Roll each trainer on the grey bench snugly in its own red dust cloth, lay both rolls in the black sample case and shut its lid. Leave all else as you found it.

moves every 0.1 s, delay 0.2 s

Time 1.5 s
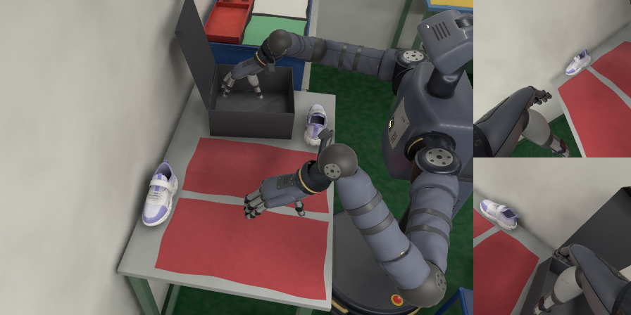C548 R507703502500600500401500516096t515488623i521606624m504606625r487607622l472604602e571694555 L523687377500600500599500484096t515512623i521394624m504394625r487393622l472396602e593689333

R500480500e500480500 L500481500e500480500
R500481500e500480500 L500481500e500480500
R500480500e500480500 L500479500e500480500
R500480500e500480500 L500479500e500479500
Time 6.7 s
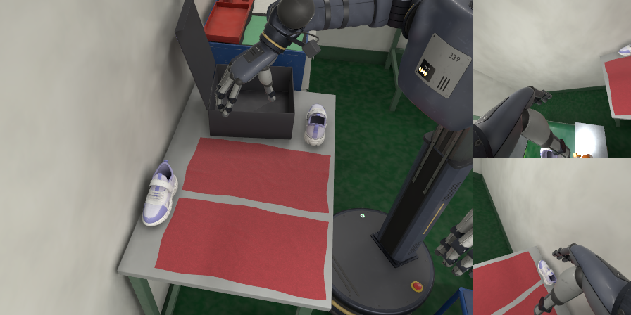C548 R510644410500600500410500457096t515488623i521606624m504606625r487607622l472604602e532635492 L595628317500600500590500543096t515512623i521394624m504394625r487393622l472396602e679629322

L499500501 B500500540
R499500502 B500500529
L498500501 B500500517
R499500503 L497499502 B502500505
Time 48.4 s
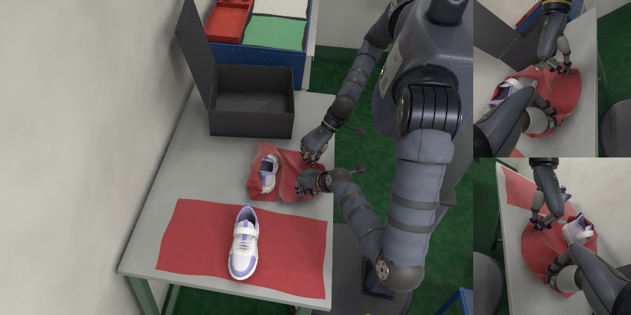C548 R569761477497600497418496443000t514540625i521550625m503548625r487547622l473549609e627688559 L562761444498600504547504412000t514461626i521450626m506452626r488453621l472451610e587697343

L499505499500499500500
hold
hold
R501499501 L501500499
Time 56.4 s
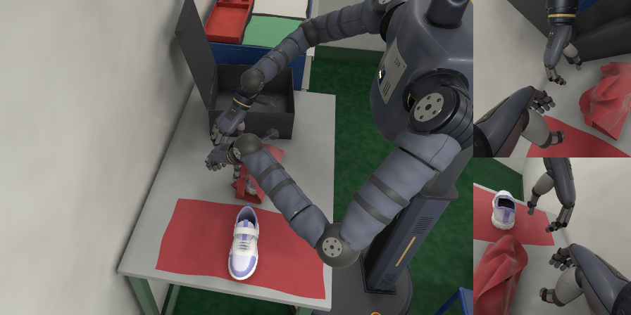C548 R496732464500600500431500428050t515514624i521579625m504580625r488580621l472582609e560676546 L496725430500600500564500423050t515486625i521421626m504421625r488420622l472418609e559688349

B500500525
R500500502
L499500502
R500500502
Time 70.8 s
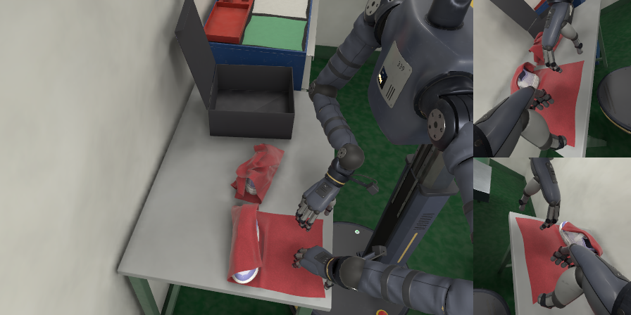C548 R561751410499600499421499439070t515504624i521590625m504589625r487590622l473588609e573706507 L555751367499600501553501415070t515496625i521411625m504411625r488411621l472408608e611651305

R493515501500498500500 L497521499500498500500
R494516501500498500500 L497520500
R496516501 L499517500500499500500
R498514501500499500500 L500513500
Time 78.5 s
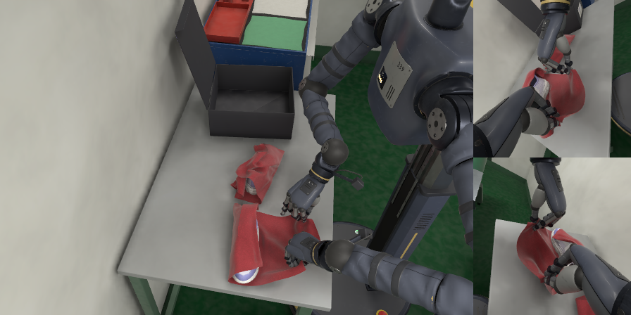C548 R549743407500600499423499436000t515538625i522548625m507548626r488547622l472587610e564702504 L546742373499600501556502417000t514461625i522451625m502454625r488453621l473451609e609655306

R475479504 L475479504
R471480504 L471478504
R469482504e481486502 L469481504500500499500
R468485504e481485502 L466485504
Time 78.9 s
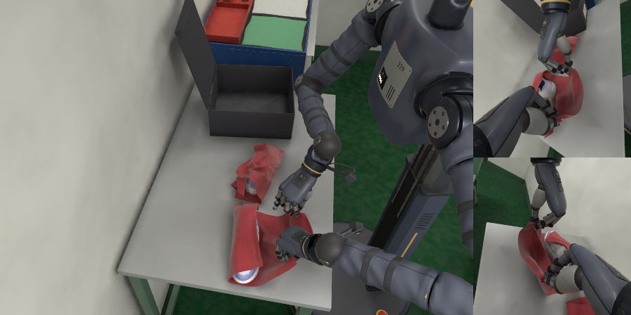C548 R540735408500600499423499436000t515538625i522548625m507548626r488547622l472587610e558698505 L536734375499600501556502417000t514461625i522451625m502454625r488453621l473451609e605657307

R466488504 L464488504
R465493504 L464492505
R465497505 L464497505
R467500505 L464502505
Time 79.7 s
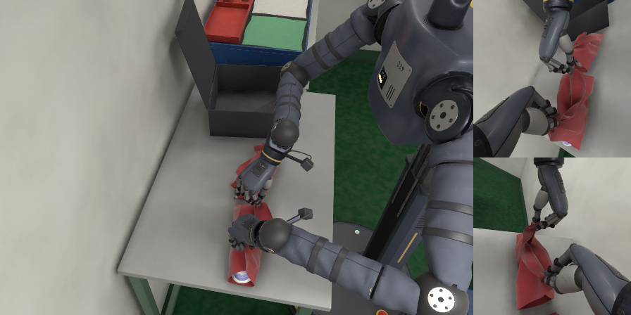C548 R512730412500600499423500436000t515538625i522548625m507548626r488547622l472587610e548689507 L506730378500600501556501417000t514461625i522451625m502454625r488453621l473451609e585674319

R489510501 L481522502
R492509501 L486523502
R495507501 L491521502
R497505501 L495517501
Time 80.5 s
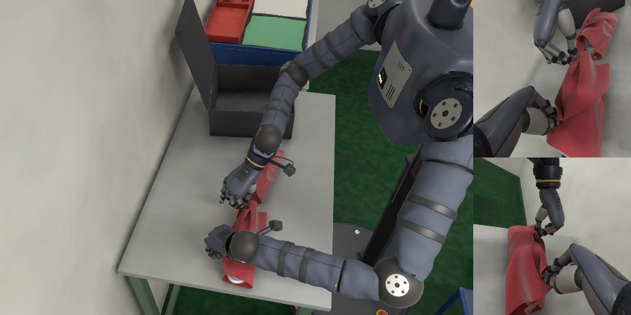C548 R505736413500600499423499436000t515538625i522548625m507548626r488547622l472587610e547689506 L494745380500600500556501417000t514461625i522451625m502454625r488453621l473451609e577682329

hold
hold
hold
hold
R498502501t504535482i497481491m498489494 L498500500500500499500t506464481m503509495r500499500l500499500
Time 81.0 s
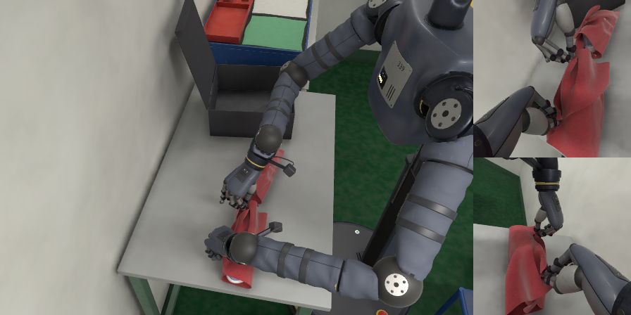C548 R505736413500600500423500436000t515538625i522548625m507548626r488547622l472587610e547689506 L494746380499600500556501417000t514461625i522451625m502453625r488453621l473451609e577682329

R497502502t502518493i499498499m497503499r499510503l501503499 L497500501t504476489i498509496m502501498r500496500l499494501
R494501502t499480503i501532505m497531504r496537505l501508497 L495500501t502504499i500486502m501483501r498481502l497481502
R492500502t499455500i501552501m499552501r499550501l499512495 L494499501t501523500i500474501m501469501r498472501l499474501
R488498501t500449498i499546498m499544499r501545497l500510496e494494500 L491498501t501528500i500473499m501475500r500473500l501476499
R485498502t501466495m500523497r501521497l501506497e492492500 L489498502t500522500r502486499
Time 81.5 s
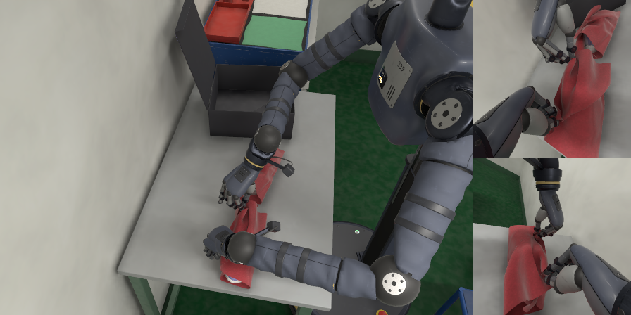C548 R503736413500600500423500436019t515532627i522566629m504566629r485571627l472593608e547688506 L493746380500600500556500417002t515460624i521444626m503444626r486441623l470439611e575682330

R481497503t501486497i499512497m499512497r501511497l500507496 L485498502t500508499m501493499r502494499l501493498
R478495504t500496499r501505498 L482498503m500496500l501497499
R477489503 L479495503
R479482503500501500500i500504499 L479492504
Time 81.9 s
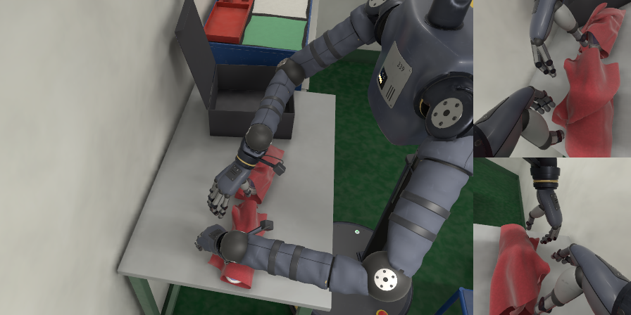C548 R496735414500600500423500436096t515488623i521601626m504603626r487604623l472602603e543685505 L487745381500600500556500417050t515486624i521421625m504422625r488421622l472419609e570682334

R486473500499504500500 L481486503
R494466498498507500500 L484482502
R503462494497511499500 L488480502
R509462492497515499500 L492482501
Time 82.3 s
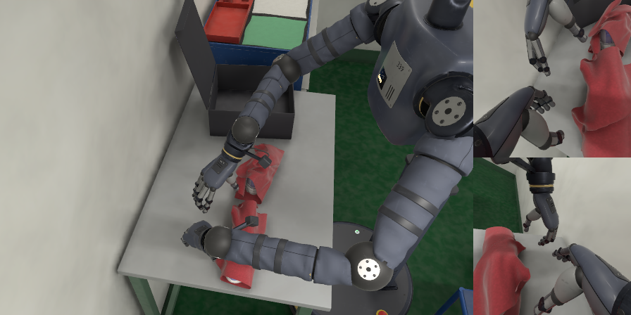C548 R488726415500600499421500439096t515488623i521605624m504606626r487607622l472604602e540681504 L479741382500600500555500417051t515486624i521420625m504421625r488421622l473418609e563680338

R512463490497517499500e496495488 L496488500
R514464489496518499500
R514470490496518499500 L500500500
R515480489496518499500
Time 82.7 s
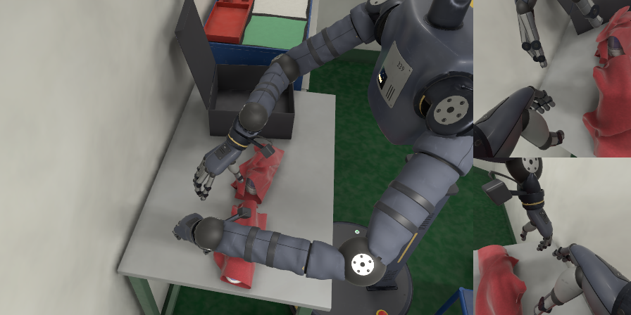C548 R492710411501600494409498458096t515488623i521606624m504606626r487607622l472604602e538679499 L476734383500600500556500417051t515486624i521420625m504421625r488421622l473418609e561678338

R515497489496519499500
R515515489497519499500
R515531490497518499500
R515540490496518499500e514514488
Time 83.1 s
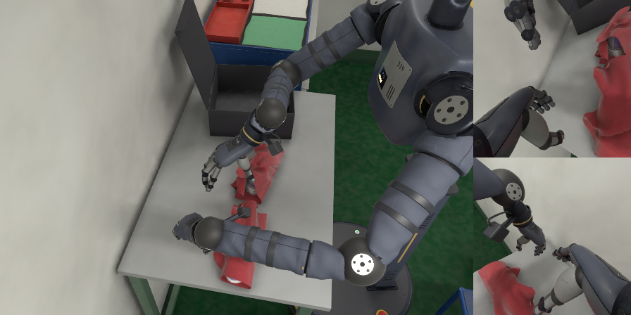C548 R498704406499599487401498485096t515488623i521606624m504606625r487607622l472604602e541683491 L476735383500600500556500417051t515486624i521420625m504421625r488421622l473418609e561678338

R515544490496518499500e506505491
R513541490496517499500e500498490
R511534492497514499500e499497490
R508525494498510500500e500498491
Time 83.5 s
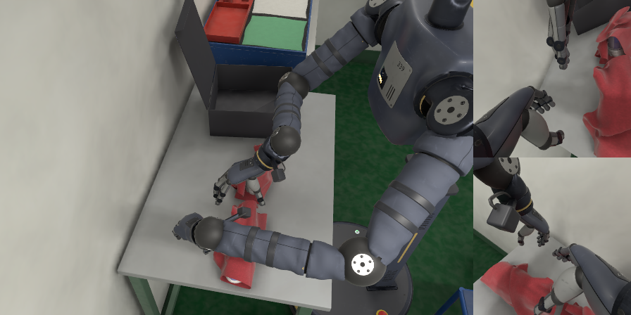C548 R505721401497598482401499512096t515488623i521606624m504606625r487607622l472604602e545686486 L476735383500600500556500417051t515486624i521420625m504421625r488421622l473418609e561678338

R505513497499506500500e500499495
R502504499
hold
hold
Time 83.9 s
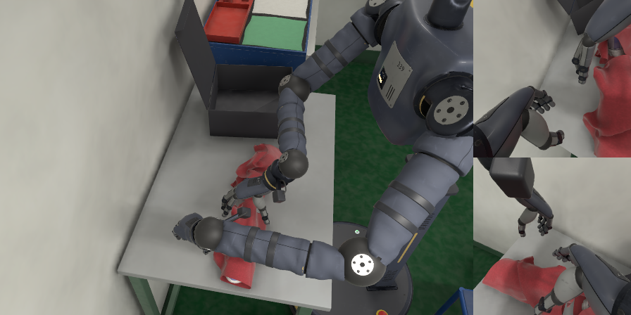C548 R507730399494598480403500525096t515488623i521606624m504606625r487607622l472604602e545686483 L476735383500600500556500417051t515486624i521420625m504421625r488421622l473418609e561678338

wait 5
Rt500499500i500501500
R501499500t500493497i500508496m500505497r500502499
Rt500485492i500515491m500512493r500509495l500504498
Rt502481487i500520486m500520487r500513492l499510493
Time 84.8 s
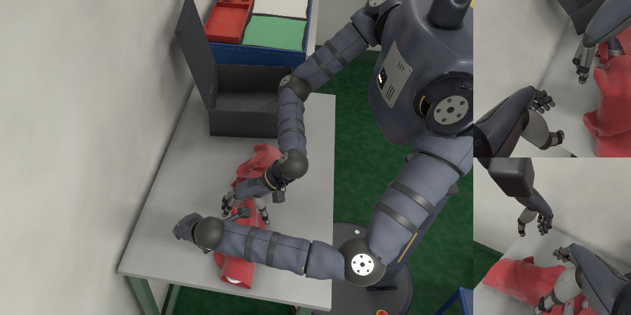C548 R507730399495598480403500525096t515486622i521607624m504607625r487607621l472604602e545686483 L476735383500600500556500417051t515486624i521420625m504421625r488421622l473418609e561678338

Rt500483487i500518486m500518487r500519486l498517485
Rt501490491i500510490m501512491l499513488
Rt499496495i500505494m501505495r500509492
Rr500504496l500504495
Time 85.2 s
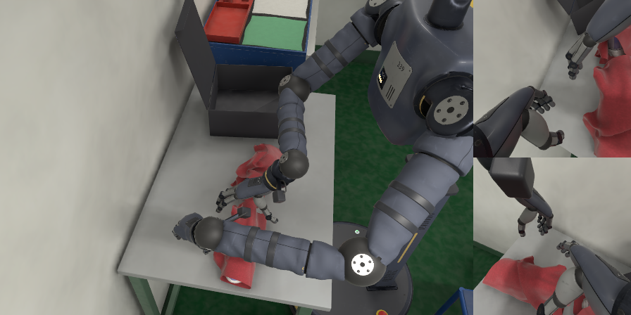C548 R507730399495598480403500525096t516465608i521628609m504628610r487627608l470619590e545686483 L476735383500600500556500417051t515486624i521420625m504421625r488421622l473418609e561678338

Ri500501499m500501499l499504495
R499506501499498500500t499506507i500491508m500491508r500491508l501495505e497497503
R496518501499495500500t500510509i500494505m500495504r500494505l500499502e493494507
R494529501500494500500t500506505i500497502m500498500r500495504l501498502e497498504
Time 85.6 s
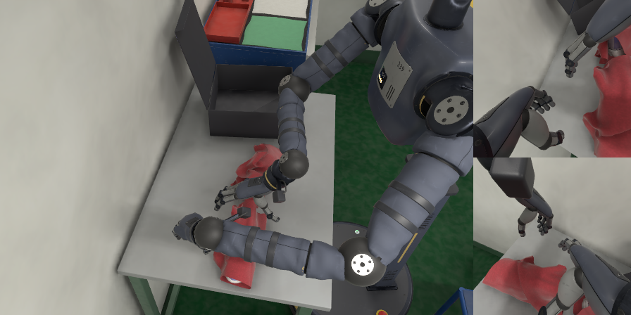C548 R507731399495598480403500524096t515465608i521628609m504628610r487629607l471621588e544685484 L476735383500600500556500417051t515486624i521420625m504421625r488421622l473418609e561678338

R495535498500496500500t500499499i500497503m500496503r500497502l501498502e504505498
R498537495500498500500t499500500i500496504r500496504e509508492
R499535493500499500500t500501501i500495504r500496504e510508488
R500529494t500503502i500496502m500496502r500497502e512508489
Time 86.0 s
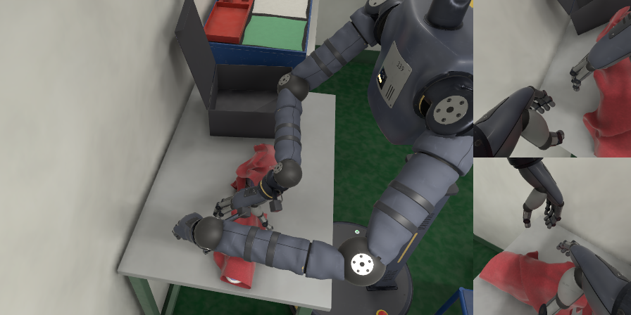C548 R505745398497598480402500518096t515470613i521622614m504622615r487622612l472616593e545686483 L476735383500600500556500417051t515486624i521420625m504421625r488421622l473418609e561679338

R500520496t500503502m500498502e512508491
R500512498t500504502i500498501m500499500r500497502l500497502
Rt500512505i500492504m500496501r500495504l500495504
R500501500t500501500i500500501m500499500r500501500l499501499
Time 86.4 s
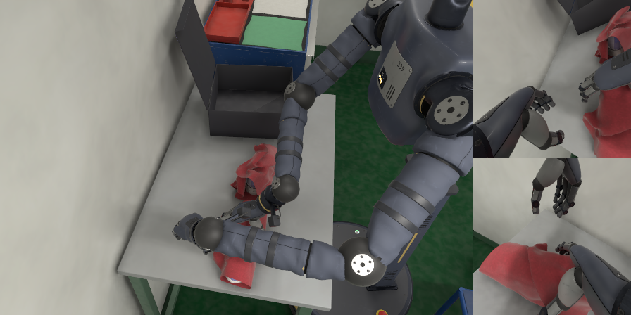C548 R505755396497598480402500518096t515475615i521618617m504619618r487618615l472615594e549689479 L476735383500600500556500417051t515486624i521420625m504421625r488421622l473418609e561678338

Rt500501501i500501500m500499501r500497502l500498502
Rt500505502i500498500m500498501r500497502l500497502
Rm500497502r500495503l500495504
Rt500503501i500498501
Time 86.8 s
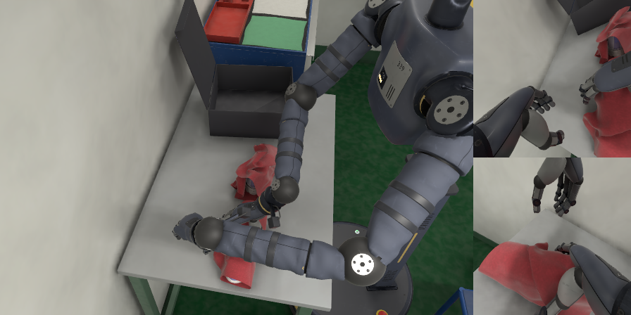C548 R505755396497598480402500518096t515480618i521615618m504616618r488615618l472611597e550689479 L476735383500600500556500417051t515486624i521420625m504421625r488421622l473418609e561678338

Rt500499500r500498501
Rt500504502i500497502m500498501l500499501
Rt500513504i500492503m500495502r500498501l500499501
Rt500516504i500491503m500494502r500498501l500498501
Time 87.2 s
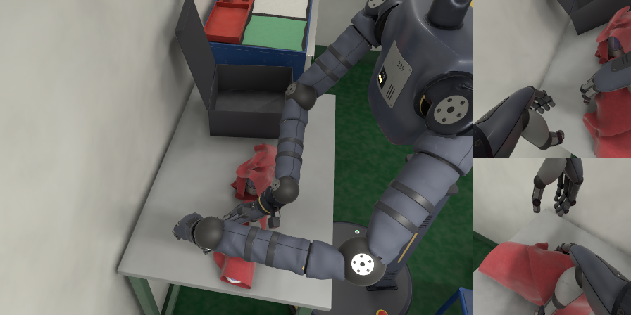C548 R505755396497598480402500518096t515484620i521612620m504614620r488611620l472609599e550689479 L476735383500600500556500417051t515486624i521420625m504421625r488421622l473418609e561678338

Rt500514503i500493503m500495502r500497501l500497502
Ri500495502m500496501
Rt500510502i500491504m500492503r500495501l500496503
R500500500t501510502m500493503r500493501l500495503
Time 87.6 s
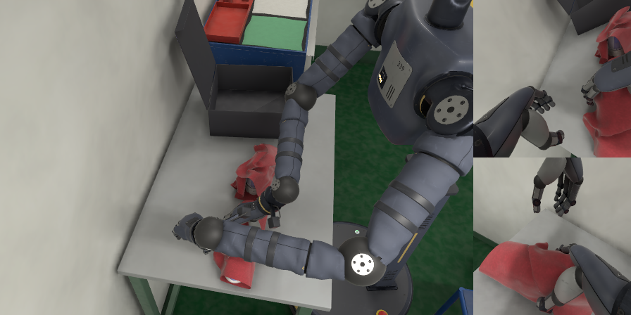C548 R505755396497598480402500518089t515500624i521603623m504607623r488608621l472606601e550689479 L476735383500600500556500417051t515486624i521420625m504421625r488421622l473418609e561678338

Rt500510502i500492503m500492502r500493501l500495503
Rt500511502i500493502m500490501r500494500l500496502
Rt500516500i500489500m500490500r500490500l501492504
hold
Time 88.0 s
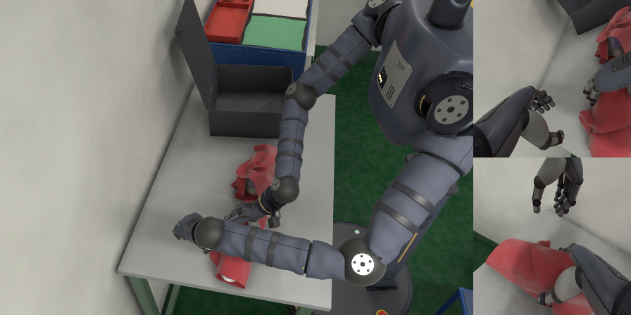C548 R505754396497598479402500518077t515504626i521595627m505597625r488600622l472600605e549689479 L476735383500600500556500417051t515486624i521420625m504421625r488421622l473418609e561678338

hold
Rt499517499i500489500m500496500r500497500l500501500
Rt499518499r500497500l500501500
Ri500489501m500496500
Rt499519499i500488501m500495500r500497500
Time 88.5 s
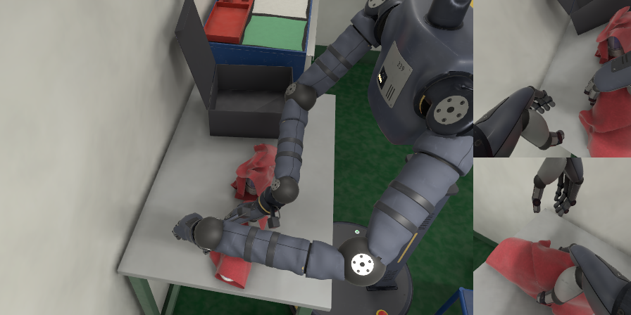C548 R505755396497598480402500518073t517504626i521594626m504591625r488591622l472596607e550689479 L476735383500600500556500417051t515486624i521420625m504421625r488421622l473418609e561678338

hold
Rt499519499l500501500
Rt499520499i500487500
Rr500497500
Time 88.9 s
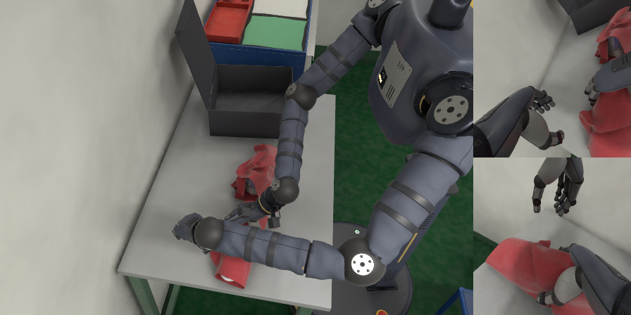C548 R505755396497598480402500518073t517504625i521594626m504591625r488591622l472596607e550689479 L476735383500600500556500417051t515486624i521420625m504421625r488421622l473418609e561678338

Rl501498501
R500499500t499521499m500495500r500497500
R500495500
R500488500
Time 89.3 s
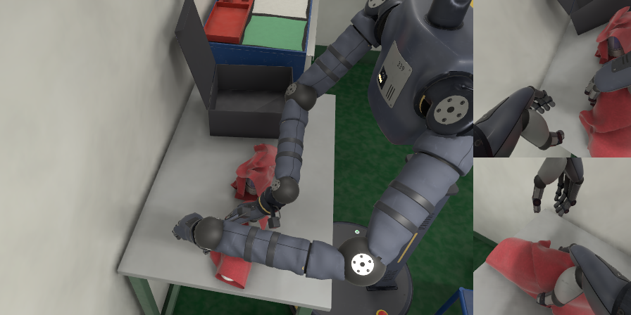C548 R505755396497598480402500518073t517503625i521593625m504590625r488590621l472596607e550689479 L476735383500600500556500417051t515486624i521420625m504421625r488421622l473418609e561678338

R500480503t499522499i500487501
R500472506r500497500
R500464512e487492519
R499458519m500495499r500497500e484490525
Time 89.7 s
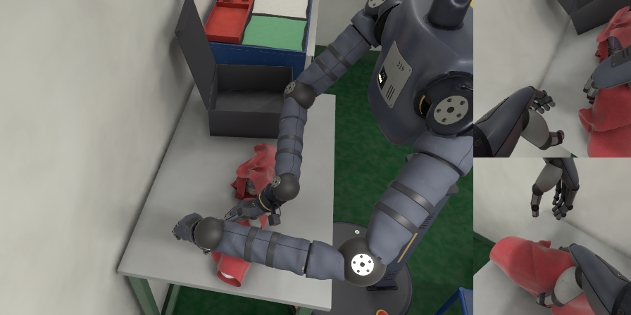C548 R505749397497598480402500518073t517503625i521592626m504590625r488589622l472596607e548688482 L476735383500600500556500417051t515486624i521420625m504421625r488421622l473418609e561678338

R499455527500499500500r500497500e485489531
R499454531t498523499i500488500e486488534
R499455533e488487534
R500457535500499499500r500497500e490487534
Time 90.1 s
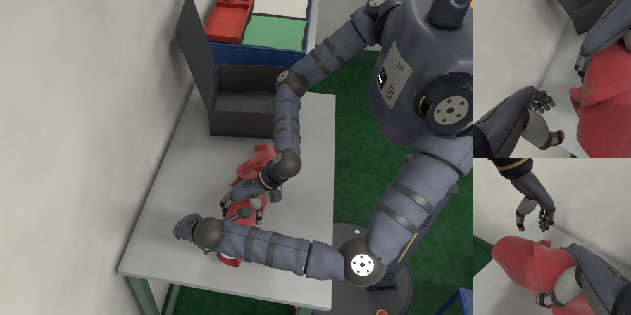C548 R505731406496598479401500517073t518502625i520592626m504589625r488588622l472596607e541683494 L476735383500600500556500417051t515486624i521420625m504421625r488421622l473418609e561678338

R499464539e493487537
R499474544501499500500e498489542
R499485549e505492548
R499494554500499500500e511492553
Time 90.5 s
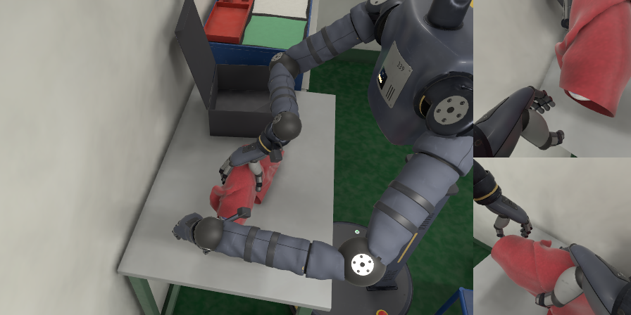C548 R504714422497598479401500516073t518502625i520591625m504588625r488587622l472596607e539678511 L476735383500600500556500417051t515486624i521420625m504421625r488421622l473418609e561678338

R499499556e516491556
R499499557500499500500r500497500e520488556
R499500556500498500500e523485555
R499500556e527482553
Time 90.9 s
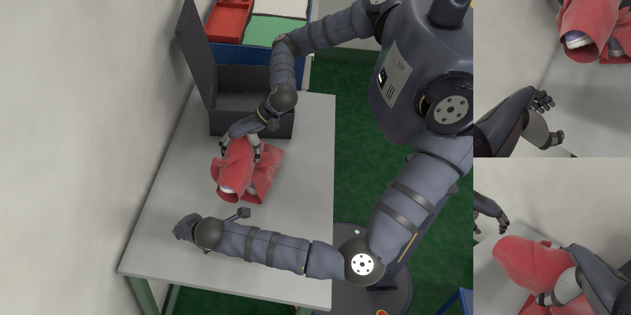C548 R504712445497598479401500515073t519502625i520591625m504588625r487587622l472596607e545674534 L476735383500600500556500417051t515486624i521420625m504421625r488421622l473418609e561678338

R499499556500499500500e530479550
R499499557500499500500e533475547
R499500557
R499500556500499500500
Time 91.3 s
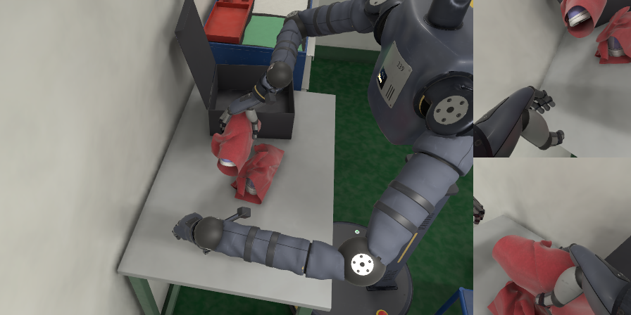C548 R504712469497598479401500512073t519502625i520591625m504588625r487587622l472596607e558665556 L476735383500600500556500417051t515486624i521420625m504421625r488421622l473418609e561678338

R499500556
R498499557500499500500
R498499557501499500500
R499499556501499500500
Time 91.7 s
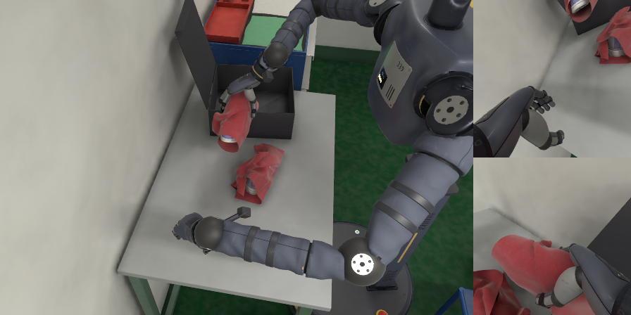C548 R503712494498598479401500511073t519502625i520591625m504588625r487587622l472596607e574653571 L476735383500600500556500417051t515486624i521420625m504421625r488421622l473418609e561678338

R499500556500499500500
R499502556500499500500
R499504556
R499506555500499500500
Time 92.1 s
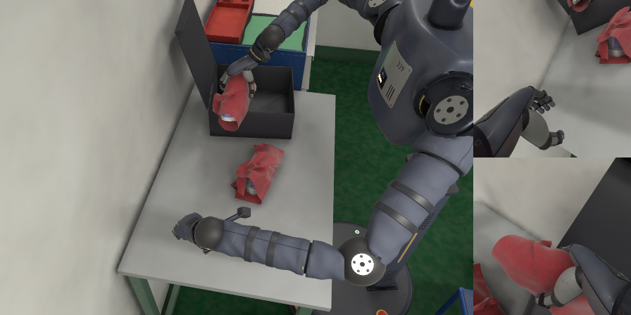C548 R502712518499598479400501509073t519502625i520591625m504588625r487587622l472596607e588641577 L476735383500600500556500417051t515486624i521420625m504421625r488421622l473418609e561678338

R499511553
R499516547500499501500
R499524535
R499531524
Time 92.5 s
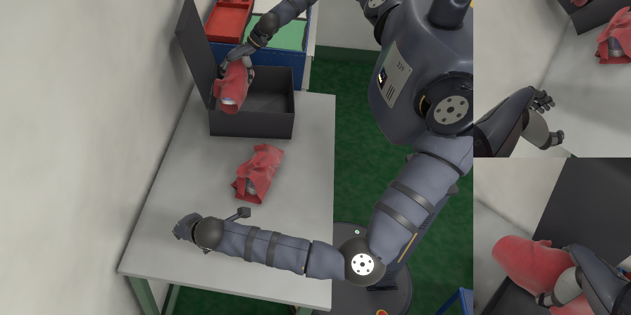C548 R502716541499598479400501508073t519502625i520591625m504588625r487587622l472596607e594635579 L476735383500600500556500417051t515486624i521420625m504421625r488421622l473418609e561678338

R500538512
R500542504
R500544500
R500543500r500497500e485522493
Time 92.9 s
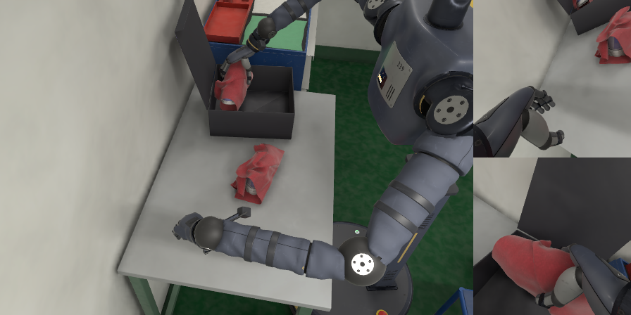C548 R502731550498598479400500507073t519501625i520591625m504588625r487586622l472596607e590641578 L476735383500600500556500417051t515486624i521420625m504421625r488421622l473418609e561678338

R500538500
R499530500
R501521500
R501513500
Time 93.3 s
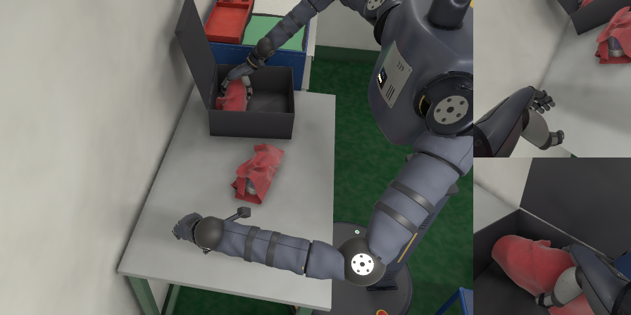C548 R502748550498598479400500507073t519501625i520591625m504588625r487586622l472596607e585651575 L476735383500600500556500417051t515486624i521420625m504421625r488421622l473418609e561678338

R500505500
hold
hold
hold
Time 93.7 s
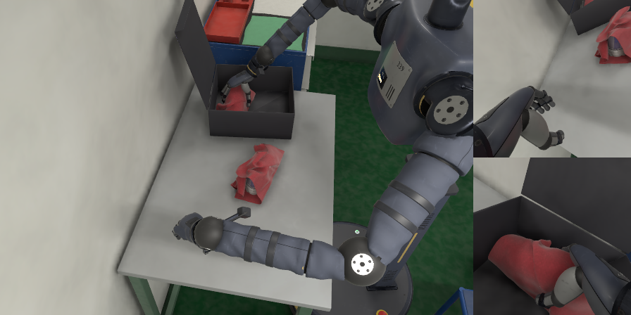C548 R502754550498598479400500507073t519501625i520591625m504588625r487586622l472596607e584653574 L476735383500600500556500417051t515486624i521420625m504421625r488421622l473418609e561678338

hold
hold
R500500500
Rt497518500i501492501m500500501r500501500l500501500
Rt497504502i501502502m500507501r500509501l500503498
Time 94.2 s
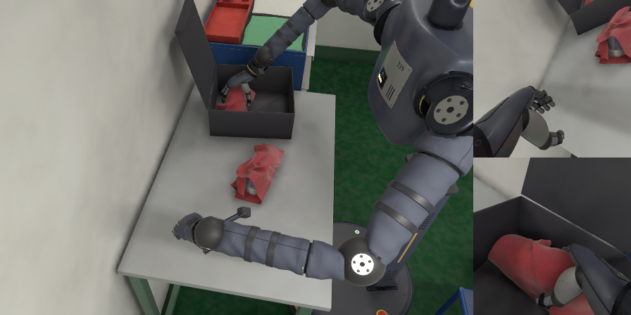C548 R502754550498598479400500507073t519501625i520591625m504588625r487586622l472596607e584653574 L476735383500600500556500417051t515486624i521420625m504421625r488421622l473418609e561678338

Rt496492500i501507501m500513500r500512500l500506497
Rt497488498i501510499m500513499r500512499
Rt499488497i500509498r500509499
Rt500494498i500506498m500503500
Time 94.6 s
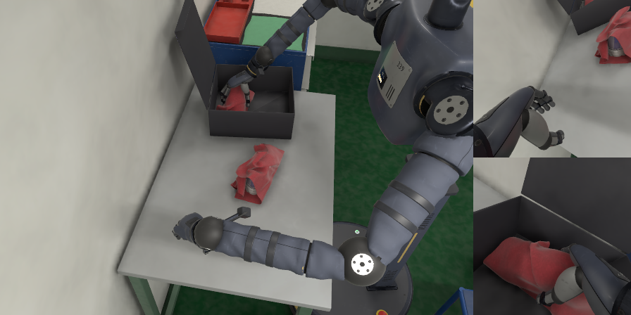C548 R502754550498598479400500507085t515498626i521598627m504598626r487596622l472599605e584653574 L476735383500600500556500417051t515486624i521420625m504421625r488421622l473418609e561678338

Rt500499500i500502500
Ri500499500
hold
hold
